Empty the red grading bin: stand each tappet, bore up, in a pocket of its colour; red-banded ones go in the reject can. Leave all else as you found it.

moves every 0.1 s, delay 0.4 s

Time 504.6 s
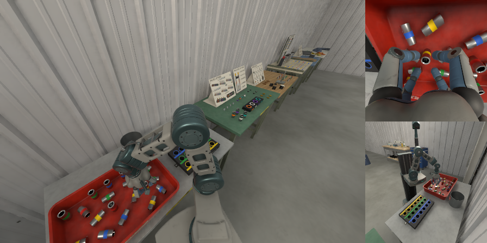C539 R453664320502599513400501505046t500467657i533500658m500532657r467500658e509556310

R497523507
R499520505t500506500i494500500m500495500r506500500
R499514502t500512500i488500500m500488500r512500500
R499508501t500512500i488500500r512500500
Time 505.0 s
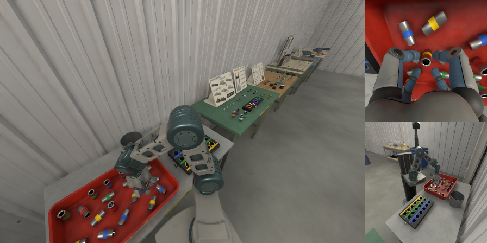C539 R452669322502599513400501505046t500467657i533500658m500532657r467500658e506557310

R500503500t500503499i497500499m500497499r503500499
Rt500504498i493500497m500494497r507500497
Rt500509495i485500492m500486493r515500492
Rt500513494i479500490m500480490r521500490
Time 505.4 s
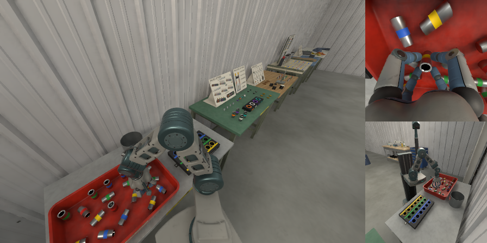C539 R451677324501599513400501505031t500475658i525500658m500525657r475500658e500559311

R500500500i480500490
R500499500
R500496500
R500492500
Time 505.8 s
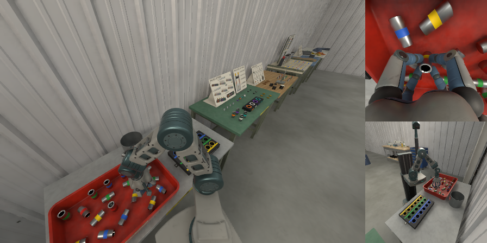C539 R451677324501599513400501505025t500478656i522500657m500522656r478500657e499560311

R500485500
R500479500
R500473500
R500471500
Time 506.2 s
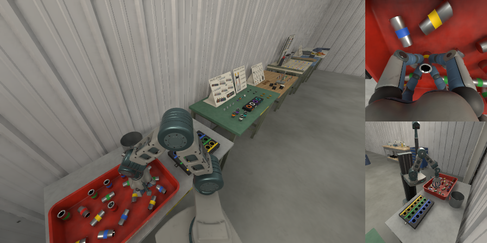C539 R451676324501599513400501505024t500479656i522500657m500522656r478500657e500560311

R499472500
R500477500
R500484500
R500490500
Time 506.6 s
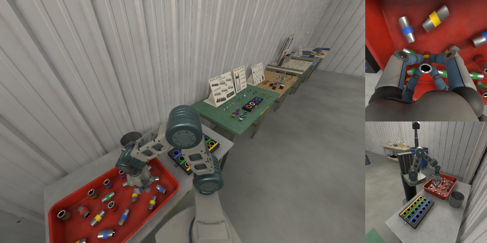C539 R451667324501599513400500505024t500479656i522500657m500522656r478500657e505557311

hold
R500498500
hold
hold
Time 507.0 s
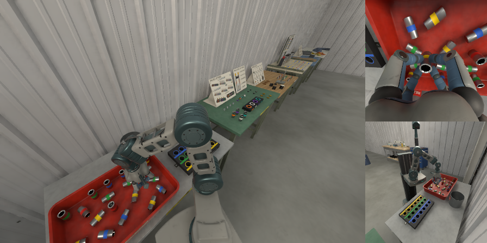C539 R451659324501599513400500505024t500479656i522500657m500522656r478500657e511555311

hold
R506496504
R515492509
R529487516
R539485522
R546487526499499500500
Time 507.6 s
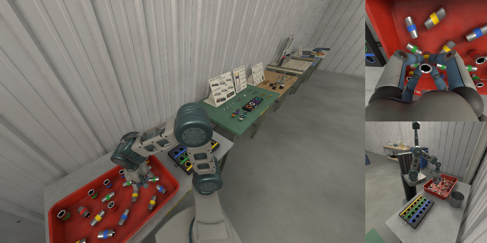C539 R451658324501599513400501505024t500479656i522500657m500522656r478500657e511555311

R549491528
R551496529
R551500529
R550505529
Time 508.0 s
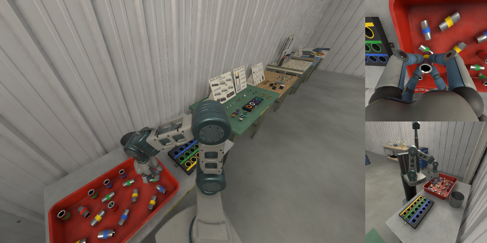C539 R464653331501599513400500504024t500479656i522500657m500522656r478500657e523553311

R549510529499500499500
R548515528
R547518527500499500500
R542522523500499500500
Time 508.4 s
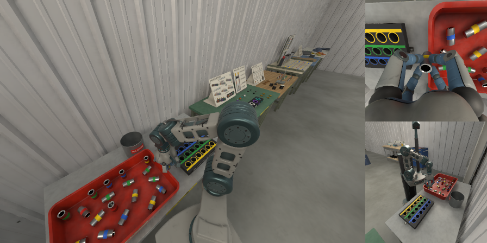C539 R485652343500599512400500504024t500479656i522500657m500522656r478500657e540553309

R534524520e502503511
R522520513
R512513506
R503506502
